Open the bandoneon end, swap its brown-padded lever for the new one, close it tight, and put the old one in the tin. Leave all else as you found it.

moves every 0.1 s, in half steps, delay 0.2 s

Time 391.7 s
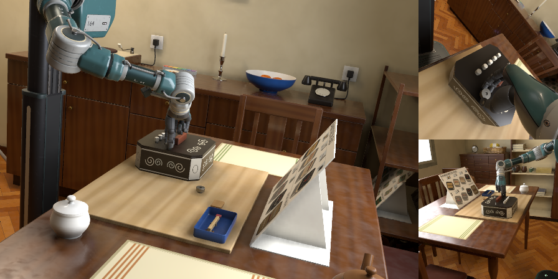C516 R480609609499600499506501600017t514529625i525560626m507561625r491539558l479540553e409541563

R500500500499584498500t505520494m499490496r499501499l500501499e446498483
R498500501499578498500e449520496
R498498501499578498500t505514496i497491497m500493497r499501499e445550512
R500498503499580498500r500502499e446574530
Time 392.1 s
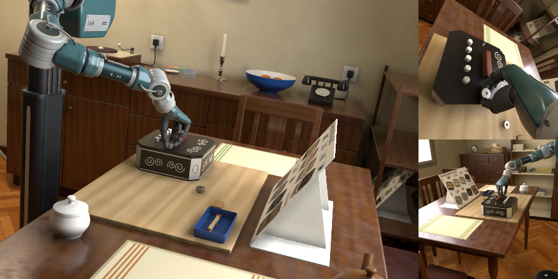C516 R480610609499600500569501572016t514529624i525560626m506561625r490541557l479541551e395539557

R500498503499582498500t505516496i497490497m500493497e453592547
R498500501499594498500t505519495i498489497m499492497e466598562
R497500500499608498500t506521494i498488496m499491496
R497500500497618500500
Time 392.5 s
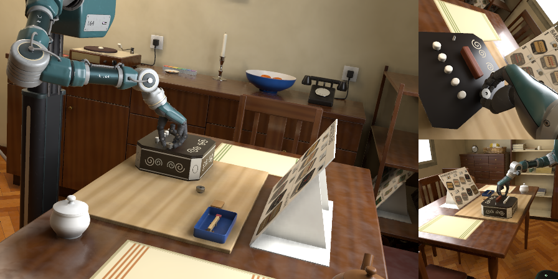C516 R480610609499600501598500521017t514529625i524560626m506561625r490542556l478541551e384554563

R499500498497620500500t508519494
R499498498497608500500m500490496
R497498497497588500500t511519494i496489496e548542572
R496498498497552500500t513519494i496488496
